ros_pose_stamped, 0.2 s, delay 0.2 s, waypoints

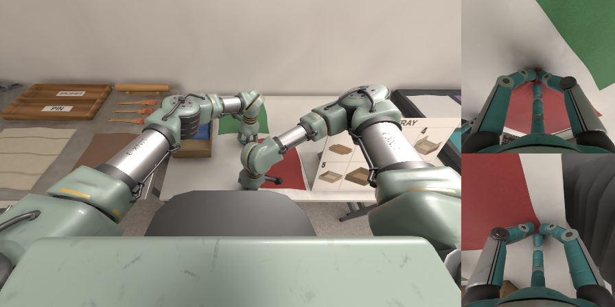R 325 -80 815, 2 -1 -100, -70 71 -2, 8, tips 0 -16 147, 9 5 146, -9 5 146. L 555 -83 815, -1 -2 -100, 97 -26 -1, 9, tips 0 7 147, 10 -7 147, -15 -10 147. Base. Head 0 57. Camera 96 -1 1421, 54 0 -84, 0 -100 0
right_pose: {position: {x: 0.3251, y: -0.0801, z: 0.8148}, orientation: {x: -0.381, y: 0.925, z: -0.010, w: 0.006}}
right_gripper: {position: 0.0081}
right_thumb: {thumb_x: 0.0000, thumb_y: -0.0161, thumb_z: 0.1466}
right_index: {index_x: 0.0090, index_y: 0.0050, index_z: 0.1464}
right_middle: {middle_x: -0.0085, middle_y: 0.0046, middle_z: 0.1465}
left_pose: {position: {x: 0.5548, y: -0.0835, z: 0.8153}, orientation: {x: 0.794, y: 0.608, z: -0.009, w: 0.004}}
left_gripper: {position: 0.0088}
left_thumb: {thumb_x: 0.0000, thumb_y: 0.0072, thumb_z: 0.1471}
left_index: {index_x: 0.0101, index_y: -0.0067, index_z: 0.1470}
left_middle: {middle_x: -0.0149, middle_y: -0.0099, middle_z: 0.1469}
base: {forward: 0.0000, left: 0.0000, turn_left: 0.000}
head: {pan: -0.001, tilt: 0.994}

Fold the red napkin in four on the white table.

right_pose: {position: {x: 0.3249, y: -0.0807, z: 0.8119}, orientation: {x: -0.385, y: 0.923, z: -0.010, w: 0.005}}
right_gripper: {position: 0.0000}
right_thumb: {thumb_x: 0.0000, thumb_y: -0.0171, thumb_z: 0.1463}
right_index: {index_x: 0.0031, index_y: 0.0020, index_z: 0.1469}
right_middle: {middle_x: -0.0031, middle_y: 0.0020, middle_z: 0.1466}
left_pose: {position: {x: 0.5540, y: -0.0822, z: 0.8114}, orientation: {x: 0.793, y: 0.609, z: -0.009, w: 0.002}}
left_gripper: {position: 0.0000}
left_thumb: {thumb_x: 0.0000, thumb_y: 0.0003, thumb_z: 0.1452}
left_index: {index_x: 0.0036, index_y: -0.0019, index_z: 0.1450}
left_middle: {middle_x: -0.0094, middle_y: -0.0061, middle_z: 0.1451}
base: {forward: 0.0000, left: 0.0007, turn_left: 0.000}
